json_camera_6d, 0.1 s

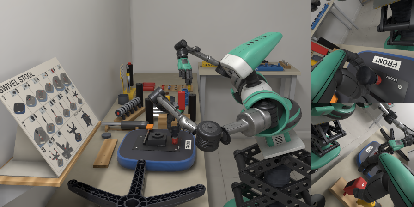R 187 -126 1914, 3 94 34, 16 33 -93, 41, tips 15 19 125, 24 74 125, 6 75 126, -10 40 66, -22 39 60. L 93 122 1605, 0 93 36, -73 25 -64, 40, tips 14 -20 124, 24 -76 125, 6 -75 125, -9 -40 59, -21 -40 54. Base. Camera 777, -2 -95 -32
{"right": {"position": [0.187, -0.126, 1.914], "rotation": [0.987, -0.079, 0.141, 0.160, 0.332, -0.930], "gripper": 0.041, "thumb": [0.015, 0.019, 0.125], "index": [0.024, 0.074, 0.125], "middle": [0.006, 0.075, 0.126], "ring": [-0.010, 0.040, 0.066], "little": [-0.022, 0.039, 0.060]}, "left": {"position": [0.093, 0.122, 1.605], "rotation": [0.686, 0.262, -0.679, -0.728, 0.251, -0.638], "gripper": 0.040, "thumb": [0.014, -0.020, 0.124], "index": [0.024, -0.076, 0.125], "middle": [0.006, -0.075, 0.125], "ring": [-0.009, -0.040, 0.059], "little": [-0.021, -0.040, 0.054]}, "base": [0.000, 0.000, 0.000]}

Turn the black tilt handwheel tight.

{"right": {"position": [0.187, -0.126, 1.913], "rotation": [0.987, -0.080, 0.141, 0.160, 0.332, -0.930], "gripper": 0.040, "thumb": [0.015, 0.019, 0.125], "index": [0.024, 0.074, 0.125], "middle": [0.006, 0.075, 0.126], "ring": [-0.010, 0.040, 0.066], "little": [-0.021, 0.039, 0.060]}, "left": {"position": [0.095, 0.124, 1.604], "rotation": [0.322, 0.332, -0.887, -0.947, 0.121, -0.298], "gripper": 0.025, "thumb": [0.016, -0.032, 0.122], "index": [0.023, -0.067, 0.124], "middle": [0.006, -0.067, 0.123], "ring": [-0.010, -0.040, 0.057], "little": [-0.021, -0.040, 0.053]}, "base": [0.000, 0.000, 0.000]}
